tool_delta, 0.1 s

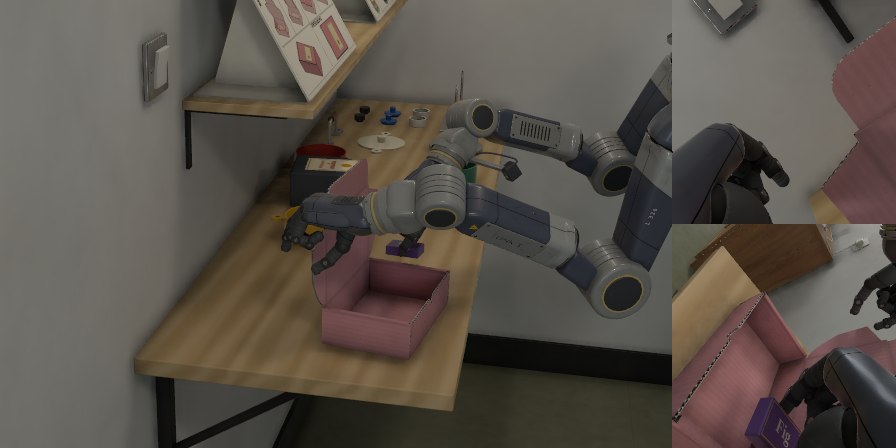R 133 693 1693, -37 93 6, -35 -8 -93, 20, tips 15 21 124, 15 67 125, 6 45 63, -10 43 56, -22 42 51. L -33 623 1481, -47 87 18, 81 50 -31, 23, tips 15 -20 124, 15 -73 126, 7 -43 74, -10 -40 66, -21 -39 59. Base. Camera 799, 1 36 93, 100 -2 0

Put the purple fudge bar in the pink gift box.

R489560515499500500485t501517496i502484496m500500500r500499500l500500500 L500500500500500500501t500500500i500500500m500500500r500500501l500500500 B500500500
